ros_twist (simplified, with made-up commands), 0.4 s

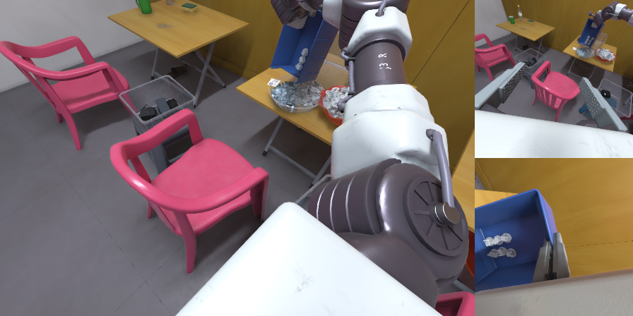R 537 -851 840, 19 -94 -28, -4 -29 95, 2. L 462 60 952, 46 -81 -36, -89 -43 -15, 104. Camera 107 -57 1115, 44 -45 -78, -71 -70 0

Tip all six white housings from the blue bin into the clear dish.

right_twist: {linear: {x: 0.008, y: 0.051, z: -0.015}, angular: {x: -0.34, y: 0.04, z: 0.01}}
right_gripper: {position: 0.000}
left_twist: {linear: {x: 0.000, y: 0.000, z: 0.000}, angular: {x: 0.00, y: 0.00, z: 0.00}}
left_gripper: {position: 0.104}
